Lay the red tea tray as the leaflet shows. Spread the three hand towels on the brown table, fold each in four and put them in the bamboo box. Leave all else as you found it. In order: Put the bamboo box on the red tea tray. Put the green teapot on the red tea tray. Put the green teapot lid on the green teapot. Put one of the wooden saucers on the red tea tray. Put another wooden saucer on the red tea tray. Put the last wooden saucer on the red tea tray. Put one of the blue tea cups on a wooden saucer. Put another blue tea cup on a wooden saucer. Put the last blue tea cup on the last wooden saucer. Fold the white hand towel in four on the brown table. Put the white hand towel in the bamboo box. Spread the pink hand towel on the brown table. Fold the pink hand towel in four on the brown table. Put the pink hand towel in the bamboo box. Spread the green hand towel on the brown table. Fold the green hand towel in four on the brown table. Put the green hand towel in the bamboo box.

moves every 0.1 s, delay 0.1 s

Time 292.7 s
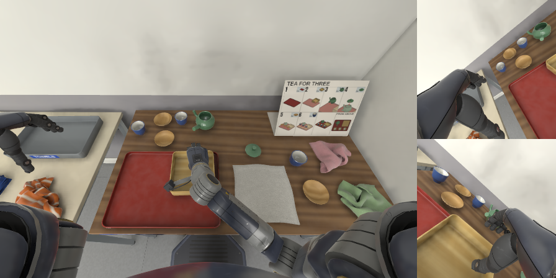C554 R485646330492594532479467592074t515502625i521591625m504591625r487592622l473591608e557632245 L396583305500600499501499400096t515512623i521394624m504394625r487393622l472396602e383592233 E500554

R506495534499501500500t500496500l500506497
R506496535498501500500t500497500i500504500m500504500r500504500
R505498535497500500500t500497500i500503500m500503500r500503500l499505498
R505500536497500499500
R506500537497501499500t500497500i500502500m500503500r500503500l499505498
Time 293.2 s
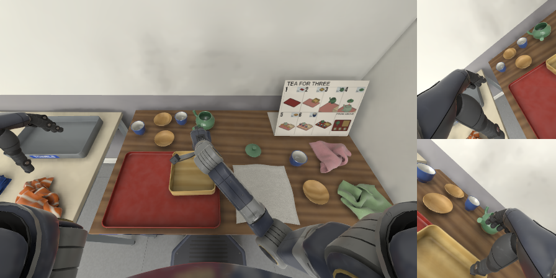C554 R488644349493596528480471594087t515496625i521598625m504598625r487598622l473596606e550631257 L396583305500600499501499400096t515512623i521394624m504394625r487393622l472396602e384592233 E500554

R506501537496501500500
R505501537496501500500t500498500i500502500m500503500r501503500l500502499
R506501538497501499500
R506501537497501499500t500498500i500502500m500502500r500502500l500502499
R506501537496501499500
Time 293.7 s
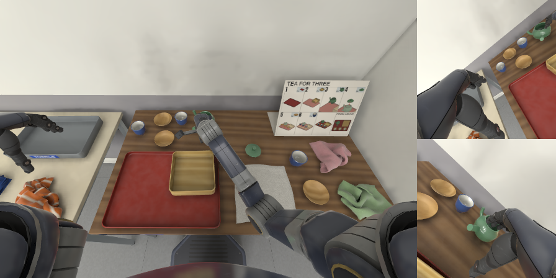C554 R490645370495598521481479596094t515493624i521601625m504601625r488602622l472600604e544626273 L396583304500600499501499400096t515512623i521394624m504394625r487393622l472396602e384592233 E500554

R506500537496500499500t500497499i500502499m500502500r500502500l500502499
R506500537497500499500r500502500
R506501537497501500500t501498499i500502499m500503500r500503500l500502499
R505501537497501500500
R505501537497501499500t500498500i500502500m500502500
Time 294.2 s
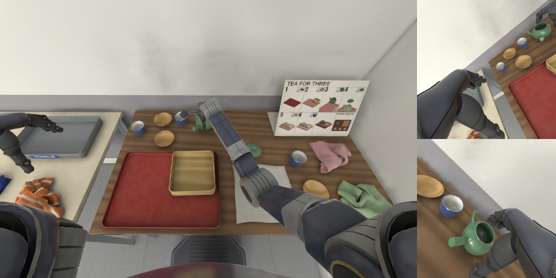C554 R493647391497599513481487597096t515490623i521604624m504604625r487605622l472603603e539616290 L396583304500600499501499400096t515512623i521394624m504394625r487393622l472396602e384592233 E500554

R505501532497501499500r500501500
R504500525498500500500
R504500518499500500500m500501500l500501500
R503499512
R502499505
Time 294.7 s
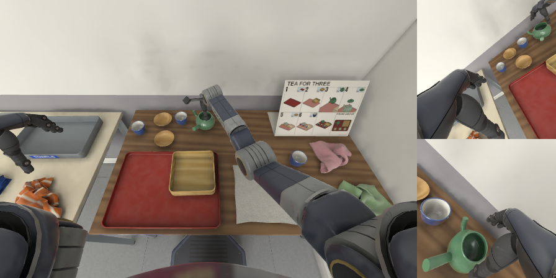C554 R495647405498600508482492598096t515488623i521605624m504606625r487607622l472603603e535600304 L396583304500600499501499400096t515512623i521394624m504394625r487393622l472396602e384592232 E500554

hold
hold
R501499499500500500500
hold
Rt500499500i500502499
Rt501493497i500509496m500505497r500502499
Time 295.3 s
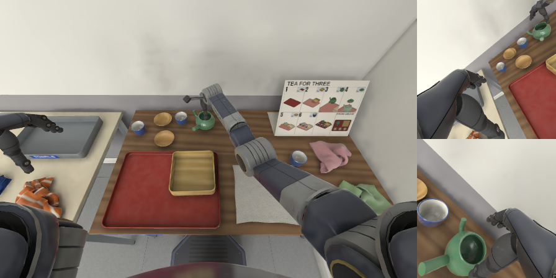C554 R495647407498600508482492598096t515488623i521605624m504606625r487607622l472603603e534597305 L396583304500600499501499400096t515512623i521394624m504394625r487393622l472396602e384592232 E500554

R501499498t500485492i500517490m500513492r500509495l499506496
Rt500481487i500520485m500516489r500517489l498513490
Rt497484488i499514489m500515489r500518487l498516487
Rt497490491i500509492m500512491r500511491l498517484
Rt500495495i500504496m500508493r500508493
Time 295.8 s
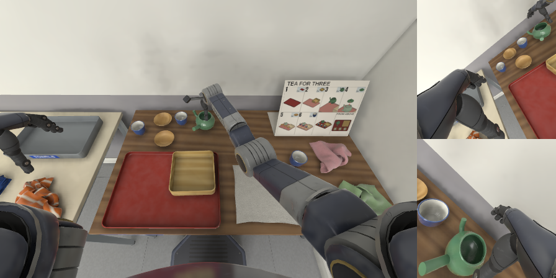C554 R495647406498600508482492598096t514468611i521626611m504622615r487622612l471612597e534597305 L396583304500600499501499400096t515512623i521394624m504394625r487393622l472396602e384592232 E500554

Rt501498498r500505496
Rt502499499
Rl499503496
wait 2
R501500499 L501500499
hold
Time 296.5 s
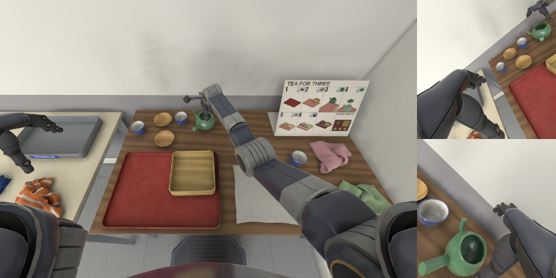C554 R495647406498600508482492598096t515464606i521630607m504630608r487631605l470623586e534597305 L396583304500600499501499400096t515512623i521394624m504394625r487393622l472396602e384592232 E500554

R501501498 L501501499
hold
R502501498e499502501 L502501498e499502501
R501501499e499502501 L502501498e499502501
R501502499e499502501 L501501499e499502501
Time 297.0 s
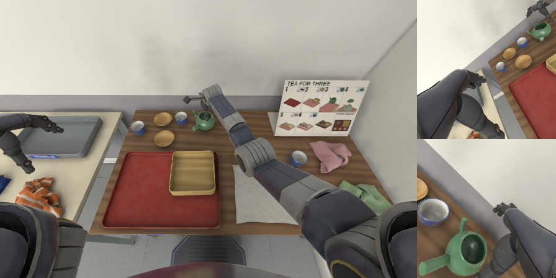C554 R495648406498600508482492598096t515464606i521630607m504630608r487631605l470623586e534598305 L396583304501600499501499400096t515512623i521394624m504394625r487393622l472396602e384592232 E500554

R501501499e499500501 L501501499e499502501
Re500501501 L501502499e500503501
R501502498 L501502499e500503501
R501503499 L501503499e500503501
R501503499 L502503499e500504501
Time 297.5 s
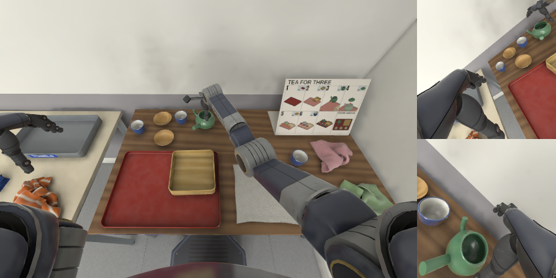C554 R495647406498600508482492598096t515464606i521630607m504630608r487631605l470623586e534598305 L396583304501600499501499400096t515512623i521394624m504394625r487393622l472396602e384592232 E500554

R501502499 L501503498e500504501
R501502498 L501502498e499504501
R501503498 L501503499
R501503499 L502503499
R501503499e499502501 L502503499e500504501
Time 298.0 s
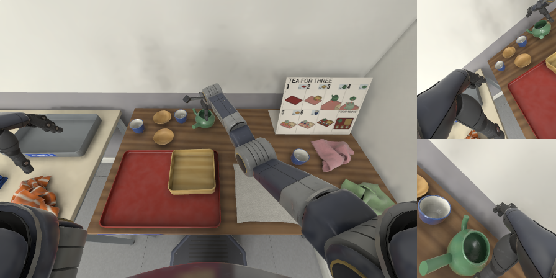C554 R495647406498600508482492598096t515464606i521630607m504630608r487631605l470623586e534598305 L396583304501600499501499400096t515512623i521394624m504394625r487393622l472396602e384592233 E500554

R501504498e500505501 L501504499e499504501
R502504498e500505501 L501504499e499504501
R502503499e499503501 L501504498e499504501
R501504499e499503501 L501504498e500505501
R501504499e499503501 L501504499e500505501
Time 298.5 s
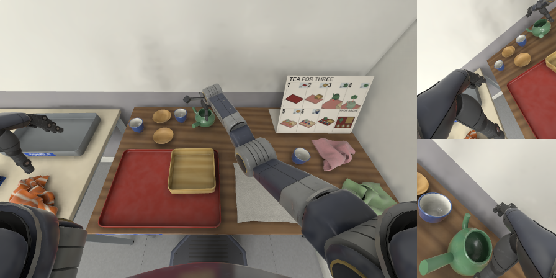C554 R495647406498600508482492598096t515464606i521630607m504630608r487631605l470623586e534598305 L396583304501600499501499400096t515512623i521394624m504394625r487393622l472396602e384592232 E500554

R501503499e499503501 L501504499e499505501
R501504498e500504501 L501504499e499505501
R501504498e500504501 L501504499e500505501
R501505499e499503501 L502504499e500505501
R501505499e499503501 L502505499e500505501
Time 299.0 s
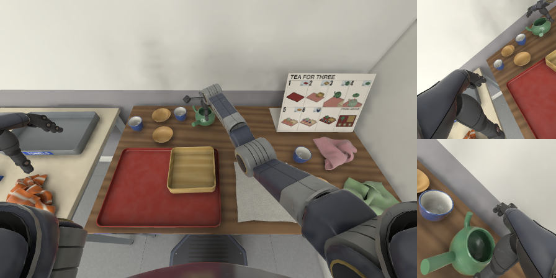C554 R495647406498600508482492598096t515464606i521630607m504630608r487631605l470623586e534598305 L396583304501600499501499400096t515512623i521394624m504394625r487393622l472396602e384592232 E500554

R501504499e499504501 L501505499e500505501
R501504498e500504501 L501505498e500506501
R501504498e500504501 L501504498e500505501
R502505499e499504501 L501504499e499505501
R501505499e499504501 L501504499e499505501
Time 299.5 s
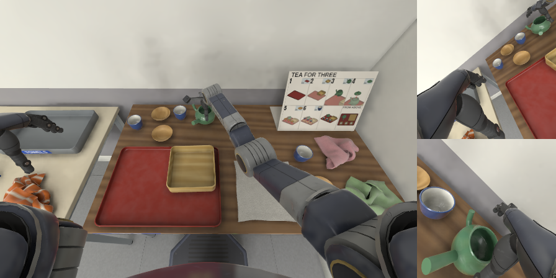C554 R495647406498600508482492598096t515464606i521630607m504630608r487631605l470623586e534598305 L396583304500600499501499400096t515512623i521394624m504394625r487393622l472396602e384592232 E500554

R500504499e499503501 L501505499e500505501
R501504499e499503501 L501505499e500505501
R501504498e500504501 L501505499e500505501
R501505498e500504501 L502504498e500505501
R502504499e499504501 L502504498e500505501
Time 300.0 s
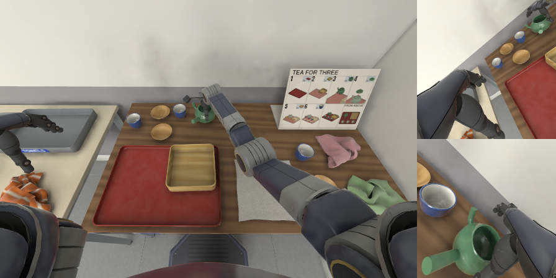C554 R495647406498600508482492598096t515464606i521630607m504630608r487631605l470623586e534597305 L396583304501600499501499400096t515512623i521394624m504394625r487393622l472396602e384592232 E500554

R502504499e499503501 L501504499e500505501
R501504499e499503501 L501504499e500505501
R501504499e500503501 L501504499e500505501
R501504498e500504501 L501504499e500505501
R501503499e499503501 L501504499e500504501
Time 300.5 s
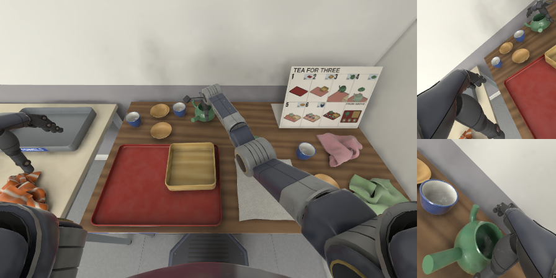C554 R495647406498600508482492598096t515464606i521630607m504630608r487631605l470623586e534597305 L396583304501600499501499400096t515512623i521394624m504394625r487393622l472396602e384592233 E500554

R501504499e499503501 L501504499e500505500
R500503499e499503501 L501504499e500504500
R501504498e500503501 L501503499e500504501
R501503498e500503501 L502503498e500504501
R502503499e499502501 L502503498e500504501
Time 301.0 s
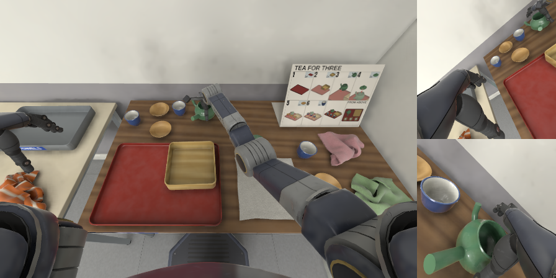C554 R495647406498600508482492598096t515464606i521630607m504630608r487631605l470623586e534598305 L396583304501600499501499400096t515512623i521394624m504394625r487393622l472396602e384592233 E500554

R501503499e499502501 L501503499e500504501
R500502499e499502501 L501503499e500503501
R501502499e500502501 L501503499e500503501
R501502499e500501501 L501502499
R501502498e500501501 L501502499
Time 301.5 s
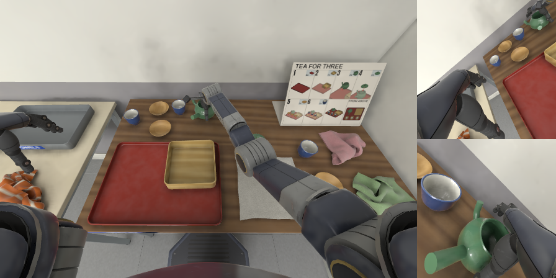C554 R495647406498600508482492598096t515464606i521630607m504630608r487631605l470623586e534598305 L396583304501600499501499400096t515512623i521394624m504394625r487393622l472396602e384592232 E500554

R501502498e499501501 L501502499
R502502499e499501501 L501502499
R501502499e499501501
R501501499 L501501499
hold
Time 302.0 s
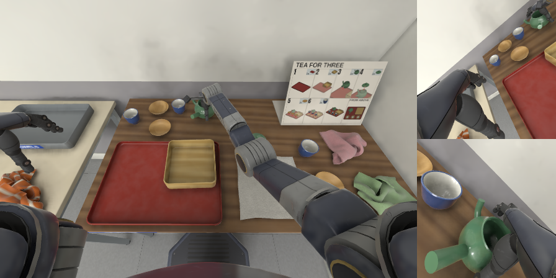C554 R495647406498600508482492598096t515464606i521630607m504630608r487631605l470623586e534598305 L396583304500600499501499400096t515512623i521394624m504394625r487393622l472396602e383592233 E500554

R501500498 L502501498
R501501498
L501500499
R501500499 L501500499
L501500499
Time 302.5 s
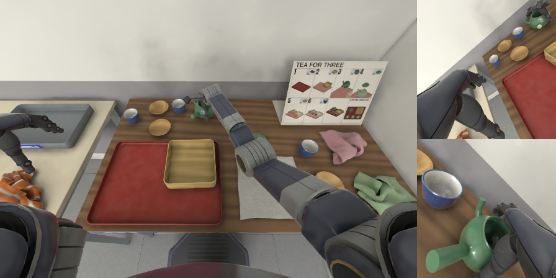C554 R495648406498600508482492598096t515464606i521630607m504630608r487631605l470623586e534598305 L396583304500600499501499400096t515512623i521394624m504394625r487393622l472396602e384592232 E500554

Re499501501 Le498501501
hold
hold
hold
hold
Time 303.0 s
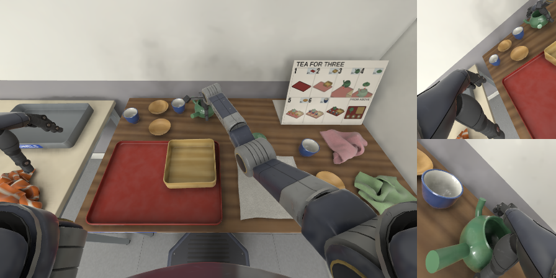C554 R495647406498600508482492598096t515464606i521630607m504630608r487631605l470623586e534597305 L396583304501600499501499400096t515512623i521394624m504394625r487393622l472396602e384592233 E500554

Rt500507506i500492507m500492507r500491507l502492509
Rt500512509i500488510m500488510r500488510l502488511
Rt500511509i500488510m500489510r500488510l501488511
Rt500508506i500488509m500488509r500488508l500489508
Rt500498500i500487508m500488508r500487508l500491506
Rt500491493i500485507m500487506r500487505l500494504
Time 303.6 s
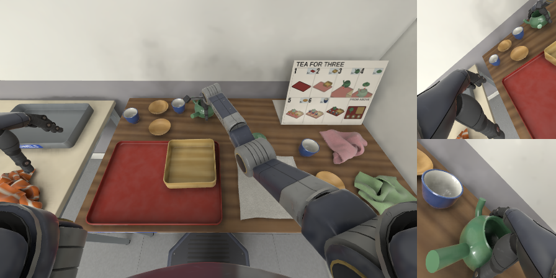C554 R495647406498600508482492598096t515474615i521618617m504619618r487618615l472609599e534598305 L396583304500600499501499400096t515512623i521394624m504394625r487393622l472396602e384592233 E500554

Rt500492493i500495502m500491502l500499501
Rt500506503i500497501m500501499r500497501
Rt500511506i500500499m500503498
Rt500512507i500498501m500501500r500499500l500499500
Rt501507503i500496502m500498501r500497500l500498501
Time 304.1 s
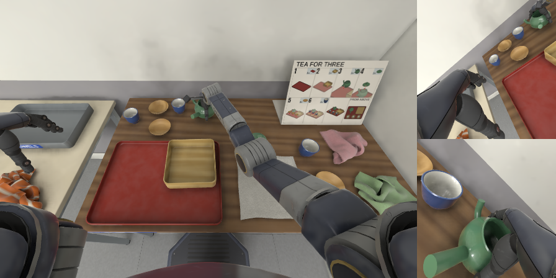C554 R495647406498600508482492598096t515474616i521609623m504608624r487605622l472603603e534597305 L396583304501600499501499400096t515512623i521394624m504394625r487393622l472396602e384592233 E500554

Ri499494502
Ri499492503m500498501r500498500
Rt500501500
Ri500495502
Rm500499500
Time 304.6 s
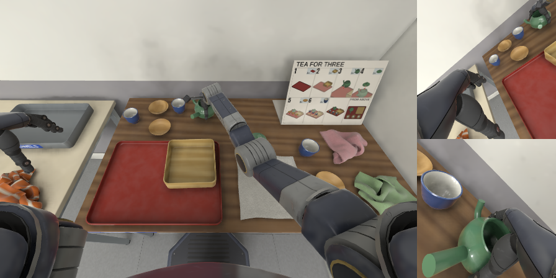C554 R495647407498600508482492598096t515481618i521608623m504606625r487601622l473599605e534597305 L396583304501600499501499400096t515512623i521394624m504394625r487393622l472396602e384592233 E500554

hold
R501499499500500500500
hold
hold
hold
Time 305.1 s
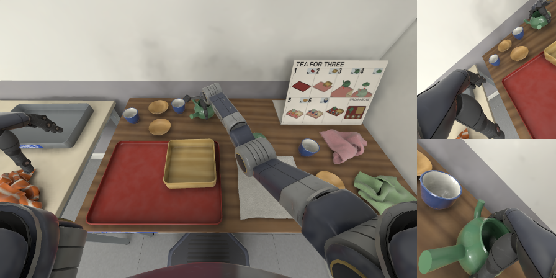C554 R495647407498600508482492598096t515481618i521607624m504605625r487601622l473599605e534597306 L396583304500600499501499400096t515512623i521394624m504394625r487393622l472396602e383592233 E500554

Rt501501501i500498501l500501500
Rt500500501i500499500
Rt500499499i500501499m500501500r500501500
Rt500497499i500502499m500503500r500503500l500502499
Rt499496498i500504498m500505499r500505500l500503499
Rt499496497i500507496m500504498
Rt502497497i501507496l500501499
